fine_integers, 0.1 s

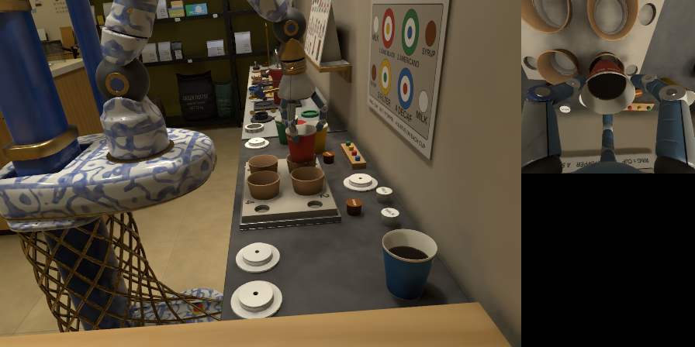R 455 62 154, 7 8 -99, 40 91 10, 73, tips 0 -43 147, 39 22 147, -39 22 146. Base. Camera 369 -808 453, -3 90 -43, 100 -1 -9
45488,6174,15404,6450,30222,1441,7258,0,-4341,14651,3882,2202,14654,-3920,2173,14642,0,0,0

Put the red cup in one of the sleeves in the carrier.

45414,6173,12430,6453,30206,1446,5770,0,-3236,14449,2493,1401,14366,-2581,1330,14345,4,13,1
